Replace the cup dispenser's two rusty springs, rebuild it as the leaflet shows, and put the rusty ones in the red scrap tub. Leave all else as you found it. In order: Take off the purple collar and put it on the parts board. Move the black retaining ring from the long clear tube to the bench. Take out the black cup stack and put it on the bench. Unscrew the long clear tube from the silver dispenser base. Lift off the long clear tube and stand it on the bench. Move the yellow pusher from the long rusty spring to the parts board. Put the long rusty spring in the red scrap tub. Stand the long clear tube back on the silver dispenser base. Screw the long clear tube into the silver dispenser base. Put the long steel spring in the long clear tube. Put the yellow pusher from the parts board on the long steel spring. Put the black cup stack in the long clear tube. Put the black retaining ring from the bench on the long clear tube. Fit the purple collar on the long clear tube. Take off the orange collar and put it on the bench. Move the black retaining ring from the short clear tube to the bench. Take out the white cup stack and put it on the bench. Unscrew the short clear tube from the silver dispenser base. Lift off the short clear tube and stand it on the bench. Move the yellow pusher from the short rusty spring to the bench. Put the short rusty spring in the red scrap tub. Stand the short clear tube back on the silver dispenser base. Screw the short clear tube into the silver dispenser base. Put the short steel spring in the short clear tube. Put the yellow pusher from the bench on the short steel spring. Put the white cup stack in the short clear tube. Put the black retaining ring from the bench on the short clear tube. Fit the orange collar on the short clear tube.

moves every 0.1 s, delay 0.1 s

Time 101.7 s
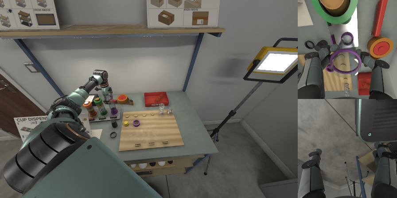C544 R556765193512599509421504562126t500425646i512574647m488574647e535630173 L417645399501600498507502600042t500529645i512470646m488469646e402588322 E535543

L501499498502496501500t500501500i500499500m500499500
L501499498502495500500t500502500i500498500m500498500
L501499498501495500500t500503500i500497500m500497500
L501498499500493500500i500497500m500497500
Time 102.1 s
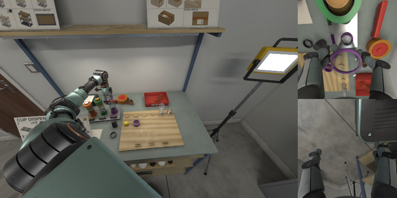C544 R556765193512599509421504562126t500425646i512574647m488574647e535630173 L417645399500600500501500600047t500532645i512468646m488467647e401587321 E535543

L501498499500490500500m500498500
L500498499500483500500t500502500m500499500
L500499498500474500500m500501500
L500498498500460500500
